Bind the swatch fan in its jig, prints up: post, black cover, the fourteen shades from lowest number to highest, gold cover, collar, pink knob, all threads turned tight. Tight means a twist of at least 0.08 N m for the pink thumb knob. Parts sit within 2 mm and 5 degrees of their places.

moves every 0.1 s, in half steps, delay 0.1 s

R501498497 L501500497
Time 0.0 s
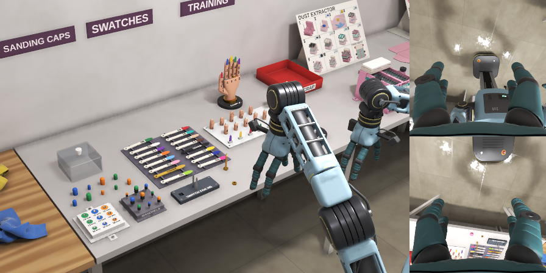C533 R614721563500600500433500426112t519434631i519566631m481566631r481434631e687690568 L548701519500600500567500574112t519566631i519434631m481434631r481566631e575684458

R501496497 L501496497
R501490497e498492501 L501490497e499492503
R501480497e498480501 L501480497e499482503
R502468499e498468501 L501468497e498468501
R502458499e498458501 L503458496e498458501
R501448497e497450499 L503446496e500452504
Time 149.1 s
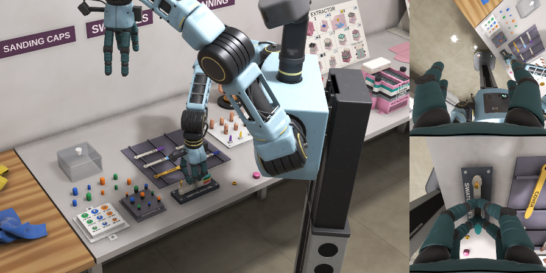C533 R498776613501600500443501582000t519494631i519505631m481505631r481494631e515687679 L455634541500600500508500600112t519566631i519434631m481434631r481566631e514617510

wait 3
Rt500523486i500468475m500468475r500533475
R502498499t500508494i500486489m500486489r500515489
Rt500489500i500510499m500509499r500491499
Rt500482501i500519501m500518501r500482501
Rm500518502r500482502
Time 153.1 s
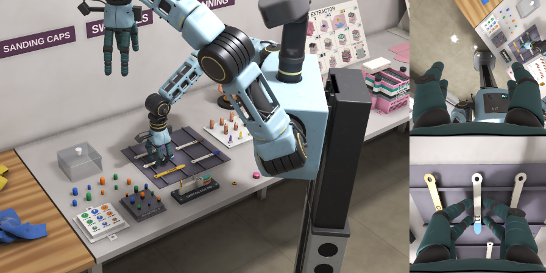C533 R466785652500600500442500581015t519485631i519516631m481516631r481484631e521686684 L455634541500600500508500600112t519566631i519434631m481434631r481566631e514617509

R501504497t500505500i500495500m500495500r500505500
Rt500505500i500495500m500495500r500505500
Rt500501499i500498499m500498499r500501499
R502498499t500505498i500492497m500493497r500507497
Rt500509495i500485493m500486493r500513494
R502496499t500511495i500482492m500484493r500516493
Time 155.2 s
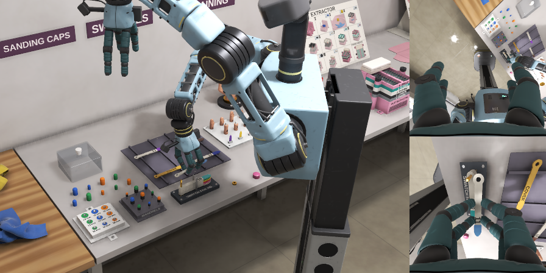C533 R496767616518598498443512581007t519489631i519512631m481512631r481489631e516682681 L455634541500600500508500600112t519566631i519434631m481434631r481566631e514617509

hold
hold
hold
hold
R502502499500498500500
R504504498
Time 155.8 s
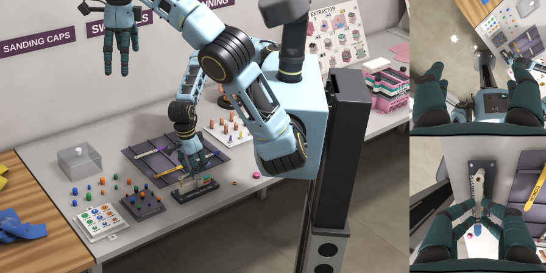C533 R498767614520598497443514581007t519489631i519512631m481512631r481489631e515683679 L455634541500600500508500600112t519566631i519434631m481434631r481566631e514617509

R504506500
R504506500500498500500
hold
R502504499
R502504499
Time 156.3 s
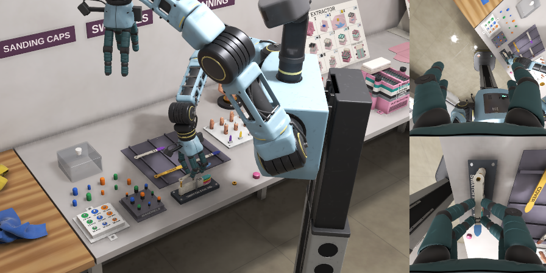C533 R498769614520598497442514580007t519489631i519512631m481512631r481489631e515683679 L455634541500600500508500600112t519566631i519434631m481434631r481566631e514617509

hold
hold
hold
R501502497500504500500
R498506496500508500500
R498510496
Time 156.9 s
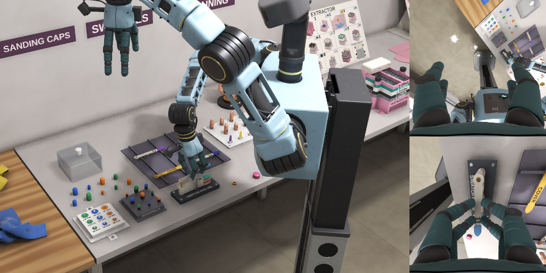C533 R498769614520598497443514581007t519489631i519512631m481512631r481489631e515683679 L455634541500600500508500600112t519566631i519434631m481434631r481566631e514617509

R501514497501504502500
R504522498502500512500
R509530500503496523500
R511532499505494531500
R512530501505494531500
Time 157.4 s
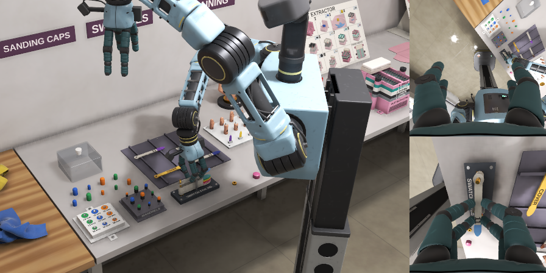C533 R498774614513599498443509582007t519489631i519512631m481512631r481489631e514685679 L455634541500600500508500600112t519566631i519434631m481434631r481566631e514617509

R508520498503496523500
hold
hold
hold
hold
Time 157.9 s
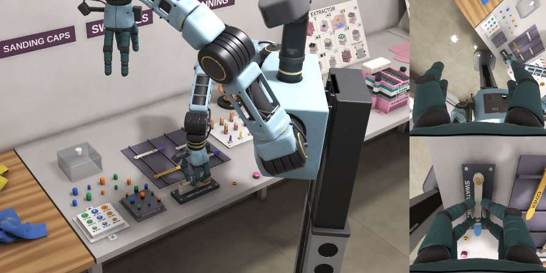C533 R499777614500600500441500581007t519489631i519512631m481512631r481489631e515687679 L455634541500600500508500600112t519566631i519434631m481434631r481566631e514617509

Rt500507497i500487494m500489495r500511495
Rt500502499i500495498m500496498r500504498
Rt500499500i500501500m500501500r500499500
Rt500497500i500503500m500503500r500497500
Rt500495500i500505500m500505500r500495500
Rt500487500i500512500m500512500r500488500
Rt500490500i500509500m500510500r500490500
Rm500506500
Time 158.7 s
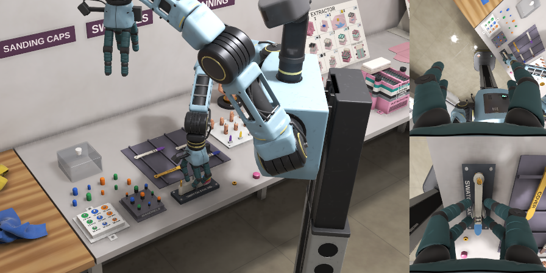C533 R499777613500600500441500580025t519480631i519521631m481520631r481480631e515687679 L455634541500600500508500600112t519566631i519434631m481434631r481566631e514617509

Rm500502500
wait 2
R502498499
R502496499
R502484499
R502470504
R505452518
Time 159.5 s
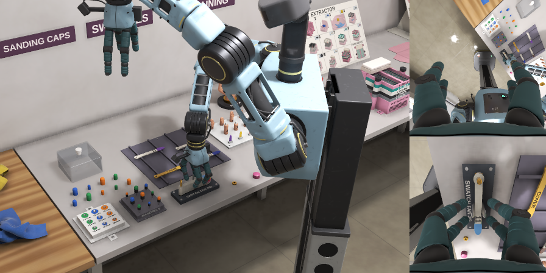C533 R499777613500600500441500580032t519476631i519524631m481524631r481476631e515687679 L455634541500600500508500600112t519566631i519434631m481434631r481566631e514617509

R509442538
R516456573500502500500
R522482606500504500500
R527514624
R530536629500504500500
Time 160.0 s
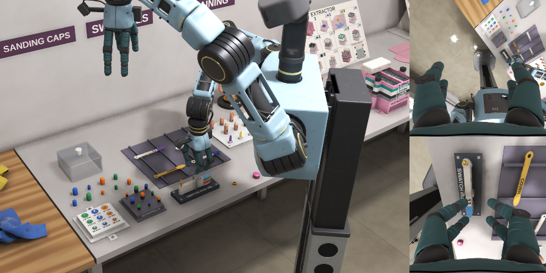C533 R501768624500600500441500581032t519476631i519524631m481524631r481476631e528682688 L455634541500600500508500600112t519566631i519434631m481434631r481566631e514617509

R528550630
R528554625
R524550614
R522542597
R518532572503500501500
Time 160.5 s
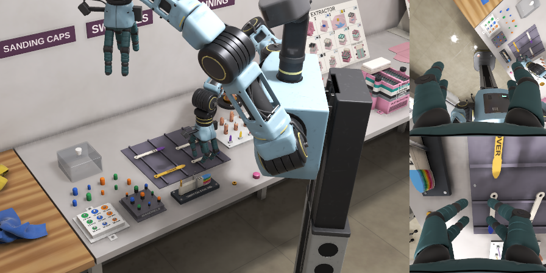C533 R506777649500600499443501582032t519476631i519524631m481524631r481476631e552681695 L455634541500600500508500600112t519566631i519434631m481434631r481566631e514617509

R513522550
R508512528
hold
hold
hold
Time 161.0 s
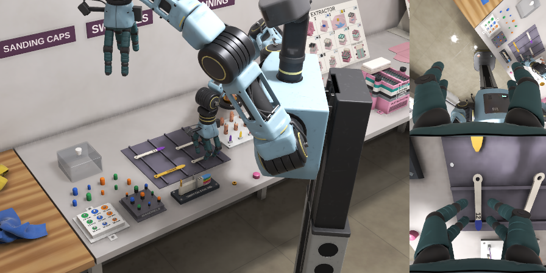C533 R508782660500600500443500582032t519476631i519524631m481524631r481476631e559681695 L455634541500600500508500600112t519566631i519434631m481434631r481566631e514617509

hold
R503508501t500504500i500494499m500495500r500504500
R504516503500498500500
R504520503t500504500i500495500m500495500r500504500
R503518501t500504500i500496500m500495500r500504500
R501514497t500504500i500496500m500495500r500504500
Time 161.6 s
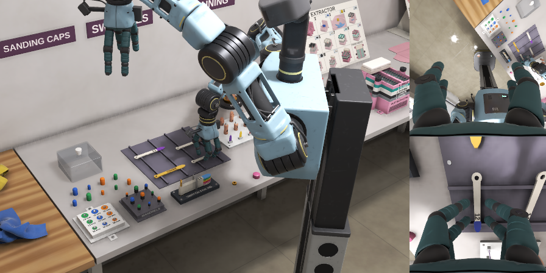C533 R509784661500600500442500582023t519480631i519519631m481519631r481479631e558681695 L455634541500600500508500600112t519566631i519434631m481434631r481566631e514617509

R501508497t500504500i500495500m500495500r500504500
Rt500504500i500496500m500495500r500504500
Rt500504500i500496500m500495500r500504500
Rt500504500i500496500m500495500r500504500
Rt500504500i500496500m500495500r500504500
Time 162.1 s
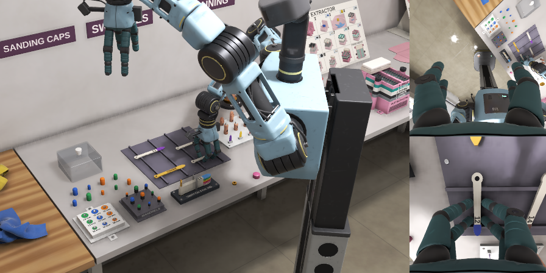C533 R509786661500600500442500581012t519486631i519514631m481513631r481485631e556682695 L455634541500600500508500600112t519566631i519434631m481434631r481566631e514617509

R502496499t500501499i500498499m500498499r500502499
R501494497t500504498i500492496m500492496r500508497
R501484497t500508496i500486493m500486493r500514494
R500472491t500510496i500485493m500484492r500515493
R498456474i500486494m500485493
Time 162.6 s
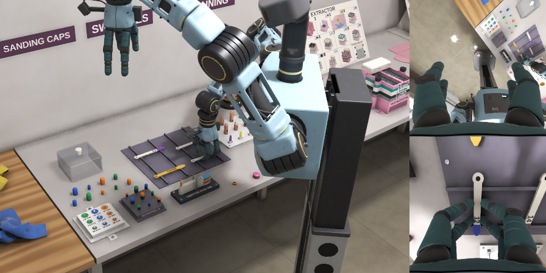C533 R509786661500600500442500581008t519487630i519512630m481510631r481486631e557682695 L455634541500600500508500600112t519566631i519434631m481434631r481566631e514617509

R492444450
R485440420501500497500r500514494
R480442395499500494500
R475442380498500488500
R474444374498500483500
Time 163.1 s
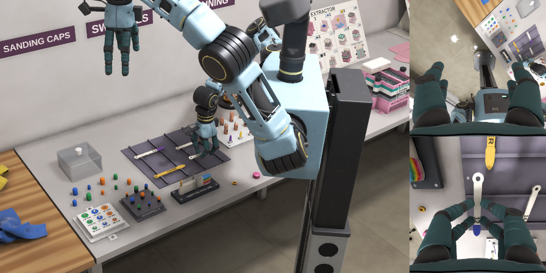C533 R506775650501600500442500581007t519488630i519511630m481510630r481487630e553681695 L455634541500600500508500600112t519566631i519434631m481434631r481566631e514617509

R472454370498500479500
R474470371495500478500
R477484381496500480500
R481496397496500484500
R486500422496500488500
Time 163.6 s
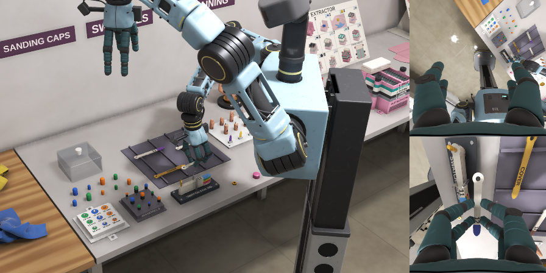C533 R500767625514599498443510581007t519488630i519511630m481510630r481487630e527683687 L455634541500600500508500600112t519566631i519434631m481434631r481566631e514617509

R491502444
R497502468
hold
hold
hold
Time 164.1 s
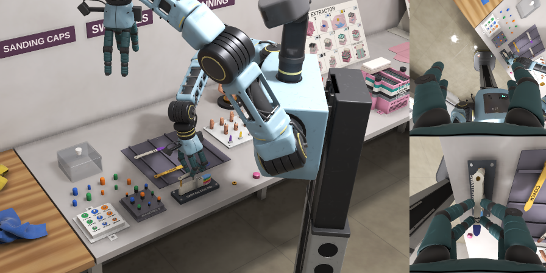C533 R498767613520598497443514581007t519488630i519511630m481510630r481487630e516686680 L455634541500600500508500600112t519566631i519434631m481434631r481566631e514617509

hold
R503500501500496500500
R505502504500492500500
R505504504
R504504503
R502504499
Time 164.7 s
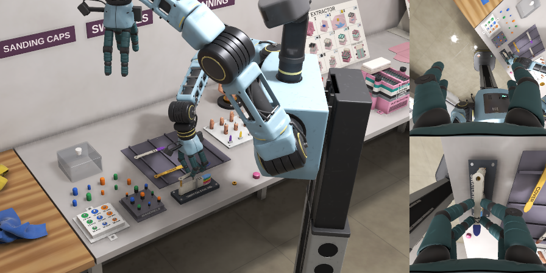C533 R498768614520598497441514580007t519488630i519511630m481510630r481487630e517686680 L455634541500600500508500600112t519566631i519434631m481434631r481566631e514617509

R502506499
R502506499
hold
R502502499
hold
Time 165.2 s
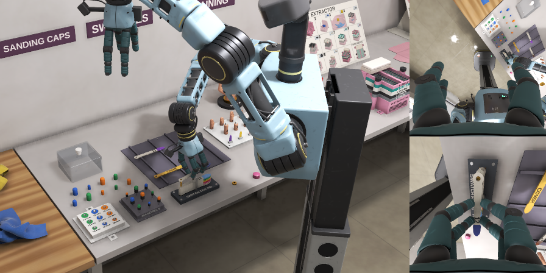C533 R499769614520598497441514579007t519488630i519511630m481510630r481487630e517686680 L455634541500600500508500600112t519566631i519434631m481434631r481566631e514617509

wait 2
R501504497500504500500
R498508496500508500500
R498512496502508499500
R501514497501504502500
R504520500502500512500
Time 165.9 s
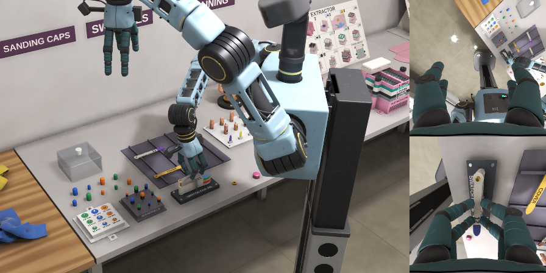C533 R498770614520598497443514581007t519488630i519511630m481510630r481487630e516687680 L455634541500600500508500600112t519566631i519434631m481434631r481566631e514617509

R507526501503496523500
R510528502505494531500
R509526500503494532500
R508518498503496523500
hold
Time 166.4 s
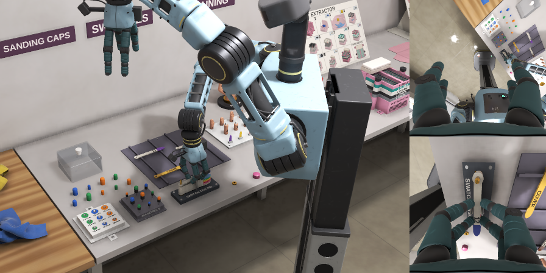C533 R499776614506600500440504580007t519488630i519511630m481510630r481487630e517689680 L455634541500600500508500600112t519566631i519434631m481434631r481566631e514617509

hold
hold
hold
Rt500507497i500490496m500489495r500511495
Rt500502499i500497499m500496499r500504499
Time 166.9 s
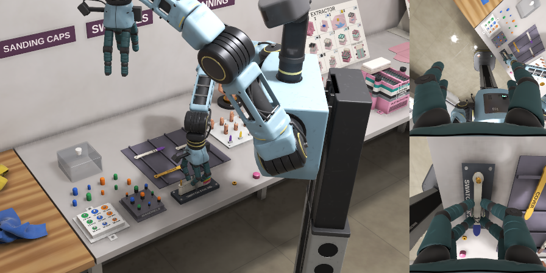C533 R499777614500600500439500580007t519488630i519511630m481510630r481487630e518690680 L455634541500600500508500600112t519566631i519434631m481434631r481566631e514617509

Rt500499500i500501500m500501500r500499500
Rt500497500i500503500m500503500r500497500
Rt500495500i500505500m500505500r500495500
R502498499t500489500i500511500m500513500r500489500
Rm500511500r500492500
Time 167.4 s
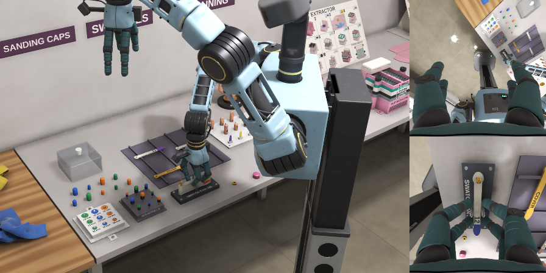C533 R499777614500600500439500580013t519485630i519514630m481513631r481484630e518690680 L455634541500600500508500600112t519566631i519434631m481434631r481566631e514617509

hold
hold
Rt500500501
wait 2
R502496499
R502486499r500500501
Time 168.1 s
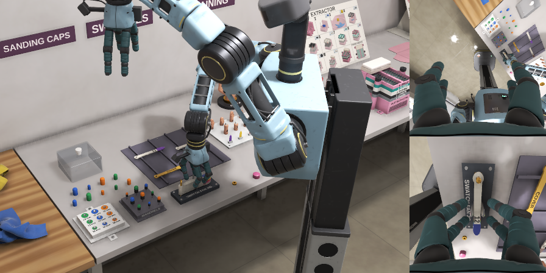C533 R499777614500600500439500580032t519476631i519524631m481524631r481476631e518690680 L455634541500600500508500600112t519566631i519434631m481434631r481566631e514617509

R501472502
R492456511
R479446525
R457456552500502500500
R437476574e536468529
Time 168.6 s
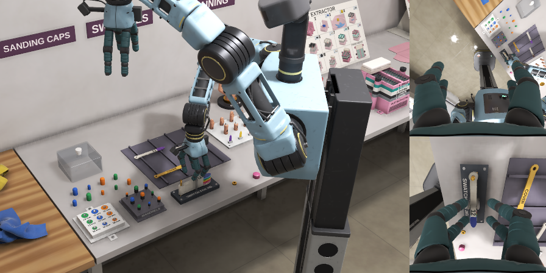C533 R497770616500600500439500579032t519476631i519524631m481524631r481476631e520687683 L455634541500600500508500600112t519566631i519434631m481434631r481566631e514617509

R424502592500504500500
R418518598501506502500
R418528600
R418532600
R419534600
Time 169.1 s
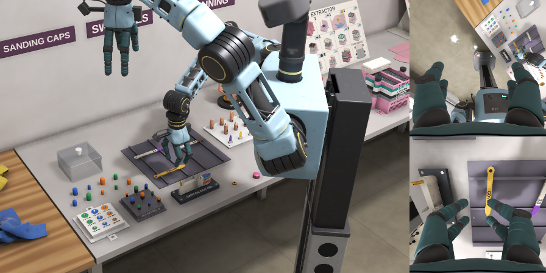C533 R481771635500600500442500581032t519476631i519524631m481524631r481476631e526683687 L455634541500600500508500600112t519566631i519434631m481434631r481566631e514617509

R419536600
R418536598
R421534594
R430530585
R441526572
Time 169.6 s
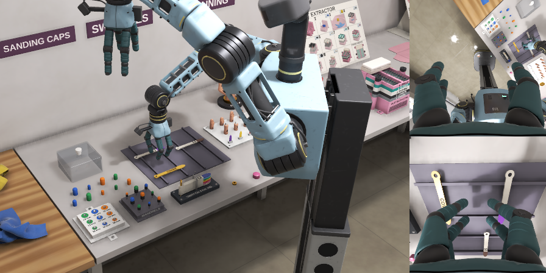C533 R465779656500600500442500582032t519476631i519524631m481524631r481476631e525685686 L455634541500600500508500600112t519566631i519434631m481434631r481566631e514616509

R457518552
R470512534
R484506517
hold
hold
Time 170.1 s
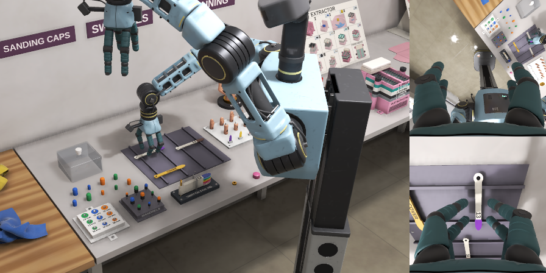C533 R457782665500600500442500582032t519476631i519524631m481524631r481476631e521688683 L455634541500600500508500600112t519566631i519434631m481434631r481566631e514616509

hold
R502498499
hold
R502502499t500506500i500496501m500496501r500506500
R502510499
R501518497t500506500i500496500m500495500r500506500
R501520497t500506500i500495500m500494500r500506500
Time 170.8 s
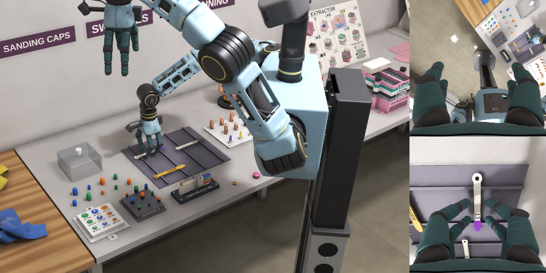C533 R457783665500600500442499581024t519481631i519521631m481521632r481481631e520688683 L455634541500600500508500600112t519566631i519434631m481434631r481566631e514616509

R501516497500502500500t500506500i500494500m500494500r500506500
R502510499t500506500m500494500r500506500
Rt500506500i500495500m500494500r500506500
Rt500506500i500494500m500494500r500506500
Rt500501499i500499499m500498499r500502499
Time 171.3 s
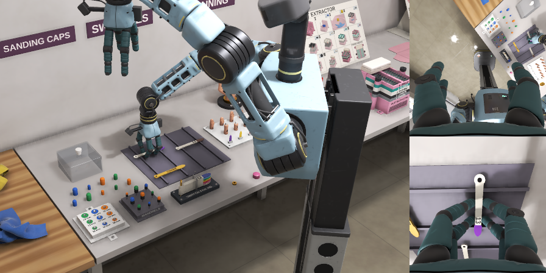C533 R457786665500600500443500582011t519489631i519515631m481514632r481487632e520690682 L455634541500600500508500600112t519566631i519434631m481434631r481566631e514616509

Rt500504498i500493497m500492497r500508497
Rt500508496i500486494m500486494r500513494
Rt500511495i500483493m500482492r500517492
R503490496m500483492
R505476493
R515460481e508476511
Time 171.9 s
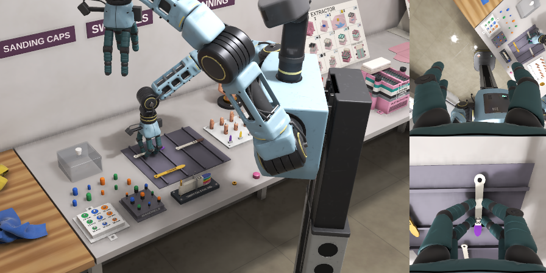C533 R457786665500600500443500582007t519491631i519514631m481512631r481489631e520690682 L455634541500600500508500600112t519566631i519434631m481434631r481566631e514616509

R532450463
R553448438
R572452414
R584456399499498498500
R591460390499498494500
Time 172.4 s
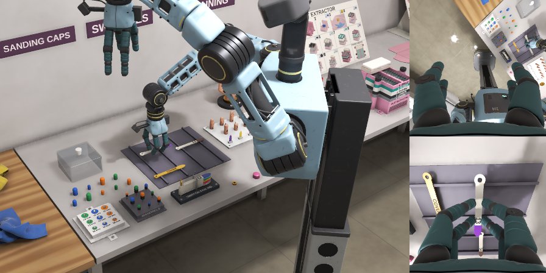C533 R463777657499600501443499582007t519491631i519514631m481512631r481489631e524684686 L455634541500600500508500600112t519566631i519434631m481434631r481566631e514616509

R592458388497498490500
R591458386496500484500
R591460386496500480500
R591468386497500477500e460498476
R588480392497500477500e451500467
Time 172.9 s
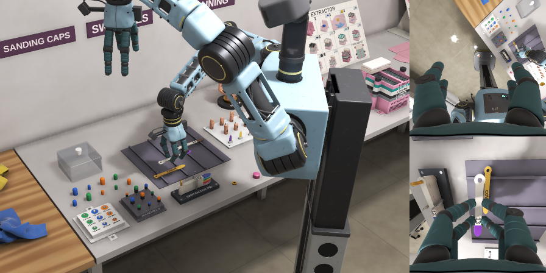C533 R483768632507600499442505581007t519491631i519514631m481512631r481489631e525683687 L455634541500600500508500600112t519566631i519434631m481434631r481566631e514617509

R580492403498500479500e453510466
R564500421498500483500e459512470
R548504441
R532504463
R518502479
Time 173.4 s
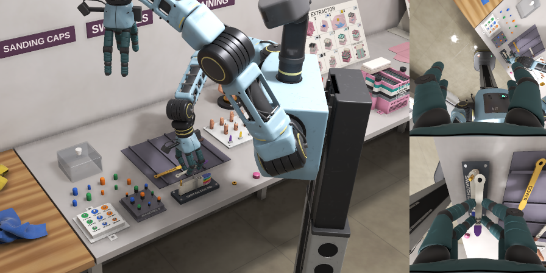C533 R497767615519598498443513581007t519491631i519514631m481512631r481489631e517684681 L455634541500600500508500600112t519566631i519434631m481434631r481566631e514617510

hold
R505500497499500498500
R502498499
hold
hold
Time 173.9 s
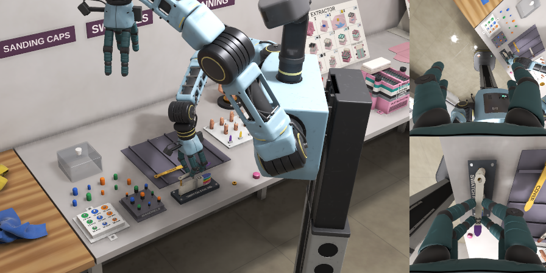C533 R498767614520598497443514581007t519491631i519514631m481512631r481489631e516685680 L455634541500600500508500600112t519566631i519434631m481434631r481566631e514617510

R502502499498496501500
R502504499498492501500
R504506498498492501500
R504506498
R504506498
R504506498
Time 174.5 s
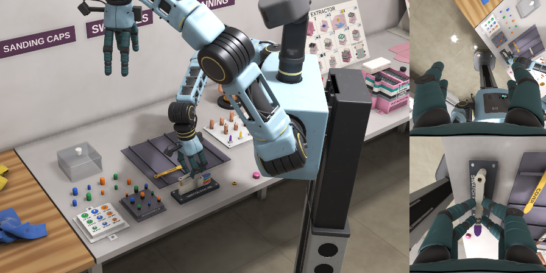C533 R498768613520598497440514579007t519491631i519514631m481512631r481489631e516685680 L455634541500600500508500600112t519566631i519434631m481434631r481566631e514617510

hold
hold
hold
hold
R501502497500504500500
R498506496502508499500
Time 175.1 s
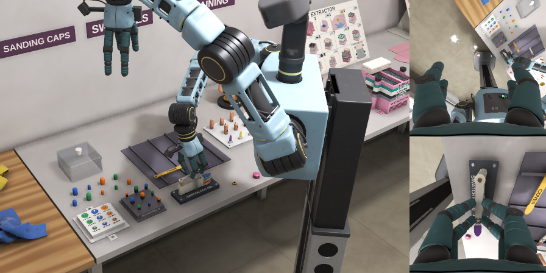C533 R498769613520598497440514579007t519491631i519514631m481512631r481489631e515685680 L455634541500600500508500600112t519566631i519434631m481434631r481566631e514617510

R498512496
R499516498502504504500
R504520500502500512500
R509522500503496523500
R512524501504494529500
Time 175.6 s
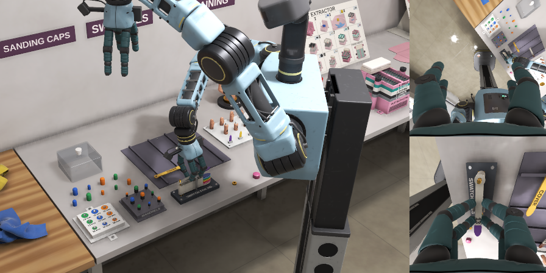C533 R498772613516599498442512581007t519491631i519514631m481512631r481489631e515687679 L455634541500600500508500600112t519566631i519434631m481434631r481566631e514617510

R511522499503494532500
R506516499503496523500
hold
hold
hold
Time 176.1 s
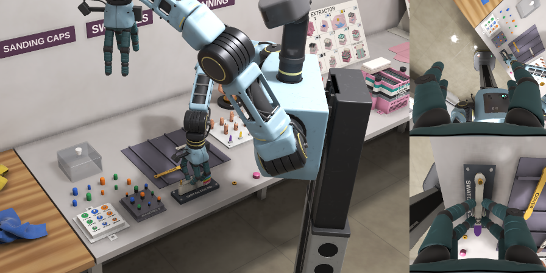C533 R499776613501600500439500579007t519491631i519514631m481512631r481489631e516688680 L455634541500600500508500600112t519566631i519434631m481434631r481566631e514617510

hold
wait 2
R502500499t500504498i500492497m500492496r500509496
Rt499500500i500501500m500501500r500499500
Rt500498500i500502500m500502500r500498500
Rt500496500i500504500m500504500r500496500
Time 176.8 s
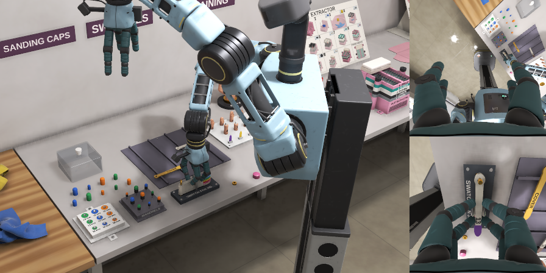C533 R499776613500600500439500579008t518490631i519514631m481513631r481489631e516688680 L455634541500600500508500600112t519566631i519434631m481434631r481566631e514617510

Rt500488500i500510500m500510500r500489500
Rt500487500i500511500m500511500r500488500
Rt500491500i500506500m500507500r500491500
hold
R502498499
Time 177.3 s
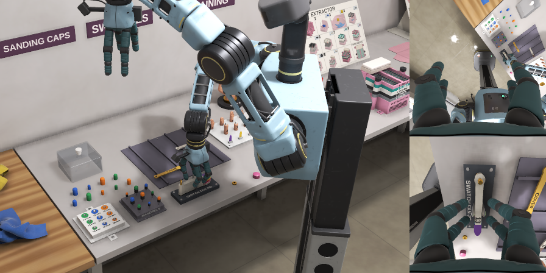C533 R499776613500600500439500579032t518476631i519525631m481524631r481476631e516688680 L455634541500600500508500600112t519566631i519434631m481434631r481566631e514617510

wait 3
R502492499
R502480499
R502464508
R501452527
R498454556500502500500
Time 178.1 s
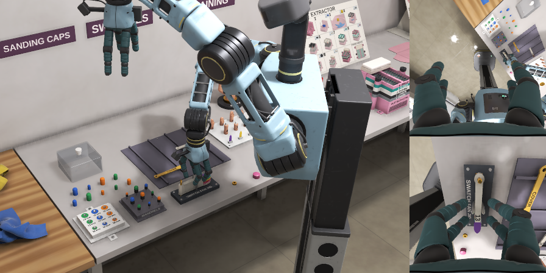C533 R499774613500600501439500579033t518476631i519525631m481524631r481476631e517687681 L455634541500600500508500600112t519566631i519434631m481434631r481566631e514617510

R495472589500506500500
R493494615500508500500
R491514627
R491526632
R491532632
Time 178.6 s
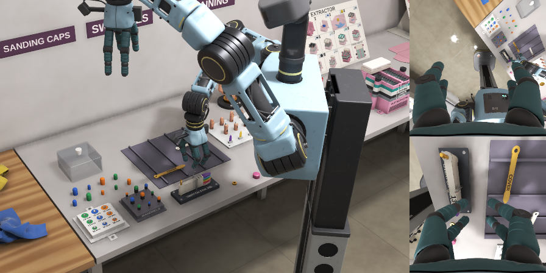C533 R498769631500600500441500581033t518476631i519525631m481524631r481476631e534682691 L455634541500600500508500600112t519566631i519434631m481434631r481566631e514617510

R492534629
R492534629
R492534629
R492534629
R492532617
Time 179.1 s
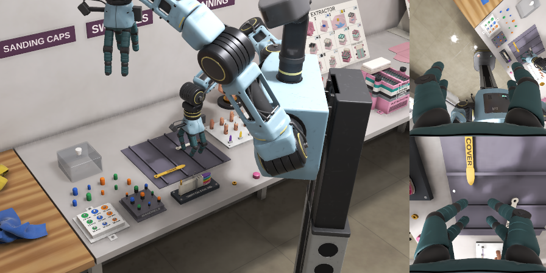C533 R495776658501600499442501581033t518476631i519525631m481524631r481476631e550682695 L455634541500600500508500600112t519566631i519434631m481434631r481566631e514617510

R494528603
R496520582
R498514560
R497508538
hold
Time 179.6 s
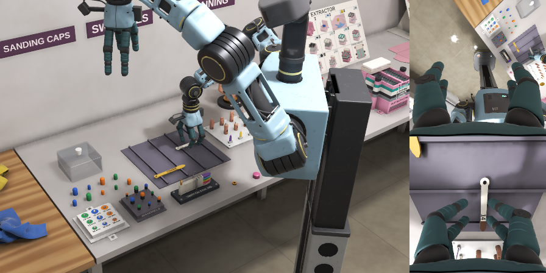C533 R494781679501600500442501581033t518476631i519525631m481524631r481476631e554682695 L455634541500600500508500600112t519566631i519434631m481434631r481566631e514617510

hold
hold
R502498499501500502500
hold
hold
R501506497t500505500i500495500m500494500r500506500
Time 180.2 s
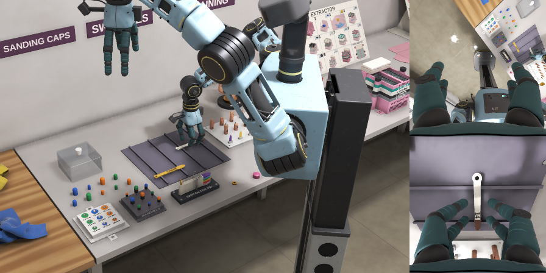C533 R494782681500600500442500581033t518476631i519525631m481524631r481476631e554682695 L455634541500600500508500600112t519566631i519434631m481434631r481566631e514617510

R501514497
R501520497i500495500r500506500e479500500
R502518499t500505500i500495500m500494500r500506500
R502512499i500495500m500495500r500506500
R504508498t500505500i500495500m500494500r500506500
